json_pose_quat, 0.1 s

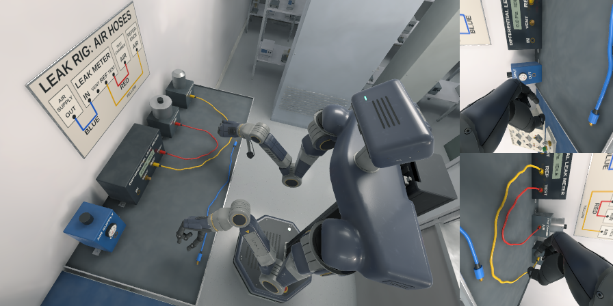R 467 -307 116, 25 -71 -65, 94 34 0, 14, tips 15 26 124, 15 68 125, 6 43 74, -10 41 66, -21 39 59. L 471 242 118, 25 72 -65, -94 33 0, 14, tips 15 -27 124, 15 -67 126, 6 -43 74, -10 -41 65, -22 -39 59. Base. Camera 341 411 943, 7 -58 -81, -97 -24 9
{"right": {"position": [0.467, -0.307, 0.116], "rotation": [0.340, 0.522, 0.744, -0.241], "gripper": 0.014, "thumb": [0.015, 0.026, 0.124], "index": [0.015, 0.068, 0.125], "middle": [0.006, 0.043, 0.074], "ring": [-0.010, 0.041, 0.066], "little": [-0.021, 0.039, 0.059]}, "left": {"position": [0.471, 0.242, 0.118], "rotation": [0.342, -0.525, 0.741, 0.242], "gripper": 0.014, "thumb": [0.015, -0.027, 0.124], "index": [0.015, -0.067, 0.126], "middle": [0.006, -0.043, 0.074], "ring": [-0.010, -0.041, 0.065], "little": [-0.022, -0.039, 0.059]}, "base": [0.000, 0.000, 0.000]}

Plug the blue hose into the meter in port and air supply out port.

{"right": {"position": [0.443, -0.308, 0.114], "rotation": [0.320, 0.579, 0.701, -0.267], "index": [0.014, 0.068, 0.125], "middle": [0.006, 0.043, 0.073], "ring": [-0.010, 0.041, 0.065]}, "left": {"position": [0.446, 0.244, 0.115], "rotation": [0.320, -0.583, 0.695, 0.273], "thumb": [0.015, -0.026, 0.124], "index": [0.015, -0.068, 0.125], "middle": [0.006, -0.044, 0.074], "little": [-0.021, -0.039, 0.059]}}
